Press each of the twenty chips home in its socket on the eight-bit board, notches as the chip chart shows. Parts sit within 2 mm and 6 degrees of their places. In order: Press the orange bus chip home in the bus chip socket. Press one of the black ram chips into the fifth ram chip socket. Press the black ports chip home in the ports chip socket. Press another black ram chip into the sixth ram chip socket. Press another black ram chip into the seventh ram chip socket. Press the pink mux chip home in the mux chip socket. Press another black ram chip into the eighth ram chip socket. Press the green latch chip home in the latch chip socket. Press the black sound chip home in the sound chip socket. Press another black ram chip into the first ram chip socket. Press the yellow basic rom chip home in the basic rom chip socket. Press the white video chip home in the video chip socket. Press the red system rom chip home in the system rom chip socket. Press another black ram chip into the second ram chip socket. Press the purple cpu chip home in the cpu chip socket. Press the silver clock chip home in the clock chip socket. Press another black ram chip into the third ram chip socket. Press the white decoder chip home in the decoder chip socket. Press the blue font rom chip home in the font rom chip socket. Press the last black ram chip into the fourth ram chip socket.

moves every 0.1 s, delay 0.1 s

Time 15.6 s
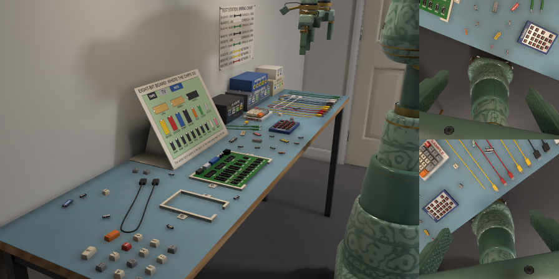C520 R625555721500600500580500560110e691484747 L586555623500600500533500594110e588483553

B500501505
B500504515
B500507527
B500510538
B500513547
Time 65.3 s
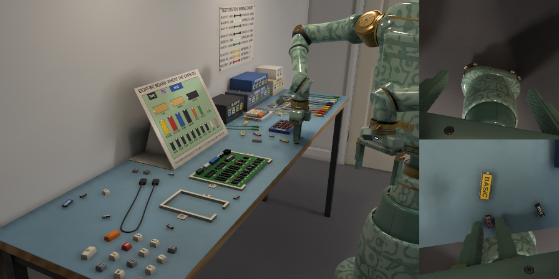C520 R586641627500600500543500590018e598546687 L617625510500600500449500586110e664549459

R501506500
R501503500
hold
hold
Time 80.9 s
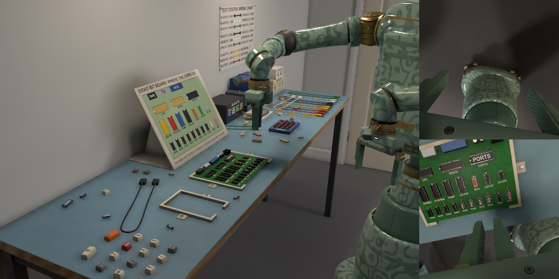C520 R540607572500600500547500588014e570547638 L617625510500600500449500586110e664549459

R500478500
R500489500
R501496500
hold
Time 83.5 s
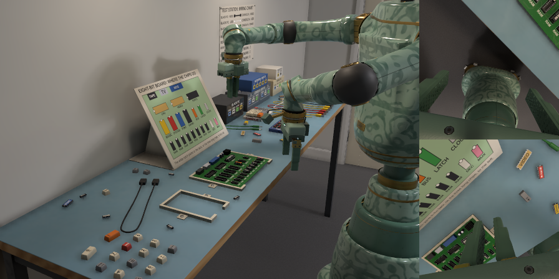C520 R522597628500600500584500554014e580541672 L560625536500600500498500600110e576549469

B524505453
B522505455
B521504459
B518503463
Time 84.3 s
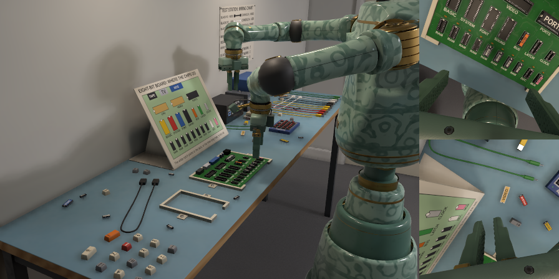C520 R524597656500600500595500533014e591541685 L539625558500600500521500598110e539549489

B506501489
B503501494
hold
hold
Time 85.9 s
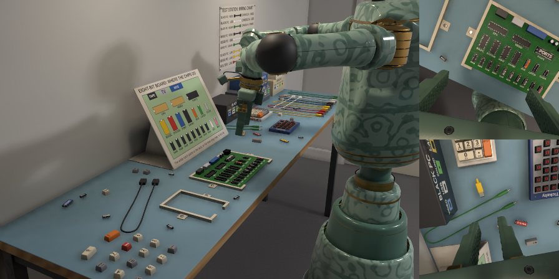C520 R545606686500600500589500454025e616546697 L524601544486599500525504597110e538533473

R539516548500538500500 L476453466500499506500
R539516547500537501500 L477453467499499507500
R539517548501537500500 L477453467499500507500
R539517548501537500500 L477452467499500507500
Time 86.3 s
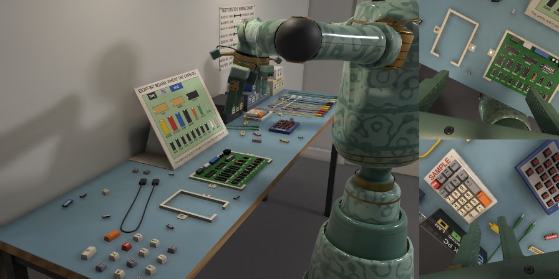C520 R560613706500600500552500415025e632545701 L515581531476597500524506597110e546524461

R538516548500537500500 L477453467499499507500
R539516548500537500500 L477453467500499507500
R539517548501538500500 L477454467500500507500
R539517548501538500500 L480458470499500506500
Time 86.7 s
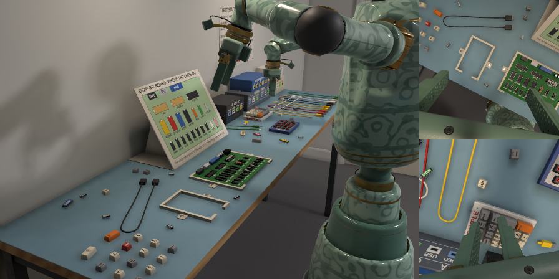C520 R576621727500600499501499400025e640544701 L505561517467594500523508597110e554520452

R537518546501537500500 L483464475499499505500
R532521541500534500500 L487472482500499505500
R526523532501530500500 L491481487500500504500
R517522520501524500500 L495490493
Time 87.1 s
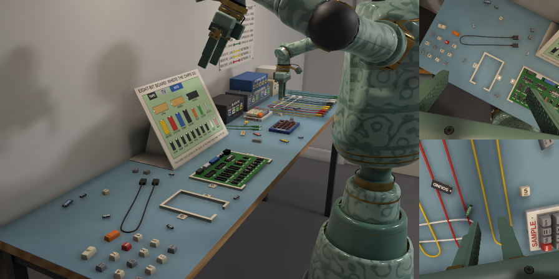C520 R591629746500600499450499414025e640547701 L498546506460592500522510597110e558517449

R508518510501518500500
R502511504500510500500
hold
hold
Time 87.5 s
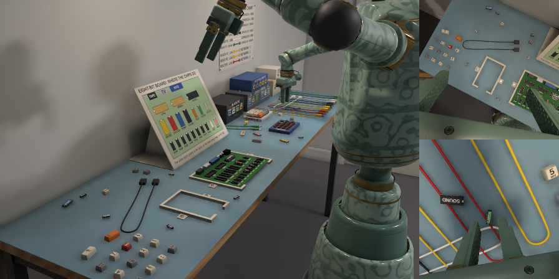C520 R596636752500600500428500431025e636552700 L497544505458591500522511597110e559517448

hold
hold
hold
R499500499
hold
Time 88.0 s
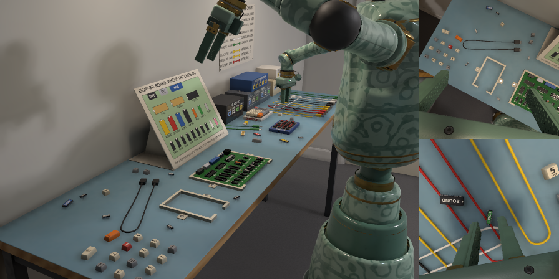C520 R596636752500600500428500431025e636552700 L497544505458591500522511597110e559517448

hold
hold
R500505501
R499511502500501500500
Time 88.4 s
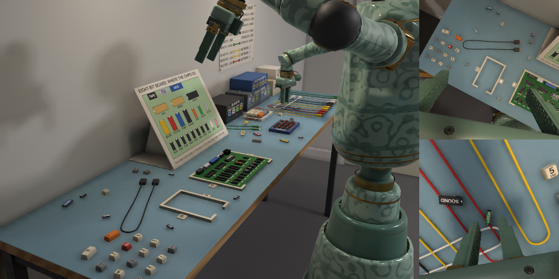C520 R595636752500600500428500431025e636552700 L497544505458591500522511597110e559517448

R499515502
R499514501
R500510501
R500507500
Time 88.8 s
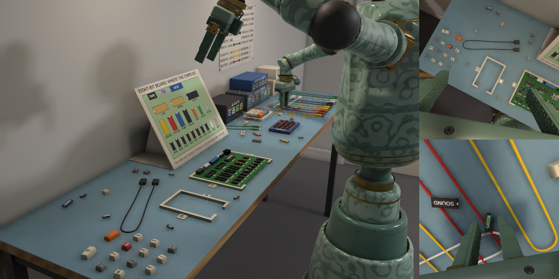C520 R595642753500600499427500431025e632556698 L497544505458591500522511597110e559517448

R501505500
R500504500
hold
hold
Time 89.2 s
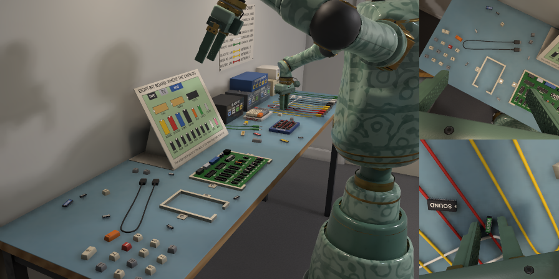C520 R595644753500600500427500431025e630558697 L497544505458591500522511597110e559517448

hold
R500499500501500500475
hold
hold
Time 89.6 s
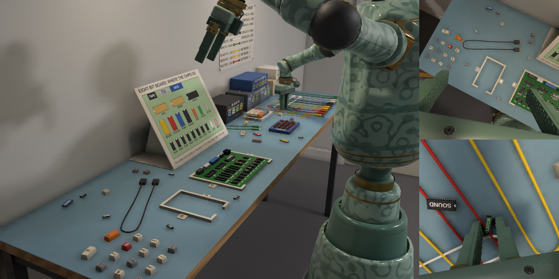C520 R595644753500600500427500431007e630558697 L497544505458591500522511597110e559517448

hold
hold
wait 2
R501493499
R500485499
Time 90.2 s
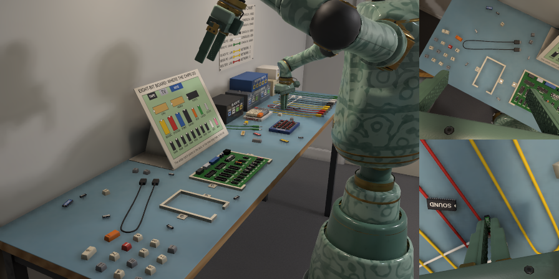C520 R595644753500600501427500431006e630558697 L497544505458591500522511597110e559517448

R493477495
R484473490499499500500
R471475481499498500500
R460481473500497500500
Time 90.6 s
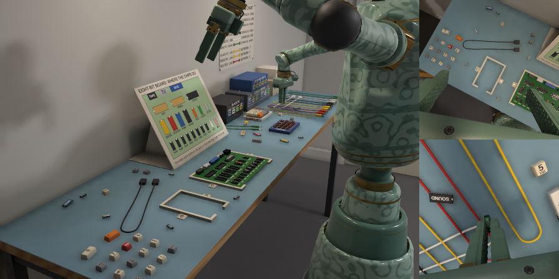C520 R590635750500600500428500431006e634552699 L497544505458591499522511597110e559517448

R452488466500497500500
R449492462500497500500
R450496459500497500500
R451498457
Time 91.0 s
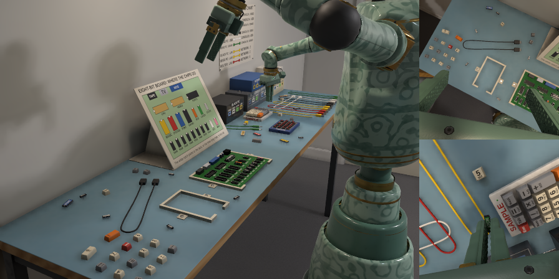C520 R571630735500600501431501428006e630551699 L497544505458591499522511597110e559517448

R452499455499497501500
R454500453499497501500
R457500451500497500500
R459499450500497500500
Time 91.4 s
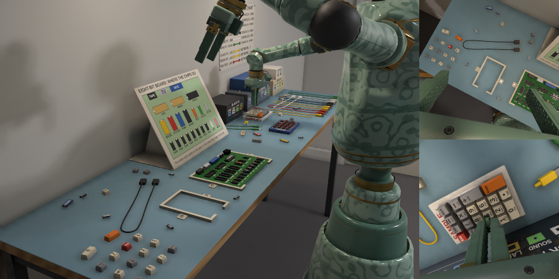C520 R551630716500600500434500425006e620554697 L497544505458591499522511597110e559517448

R461499447500497500500
R464500446500497500500
R467500445500497500500
R468500443500497501500
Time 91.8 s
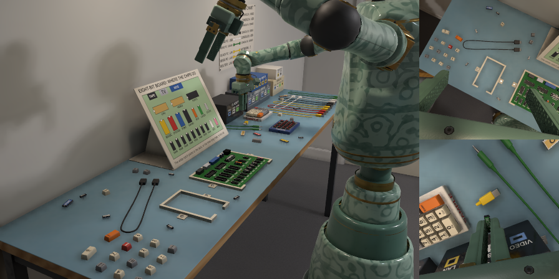C520 R536630693500600500437500422006e608557692 L497544505458591499522511597110e559517448

R471500441500497501500
R474499440
R478499439500498500500
R480500438500497500500
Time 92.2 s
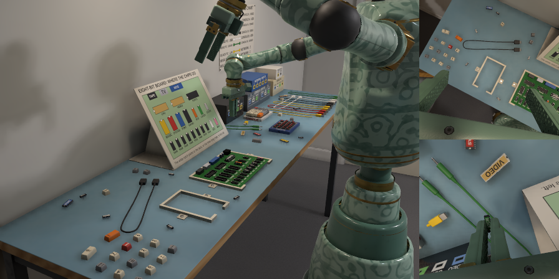C520 R525629669500600500440500420006e596560684 L497544505458591499522511597110e559517448

R483500437500497500500
R486499437499497500500
R490499436499497500500
R494500435500497500500
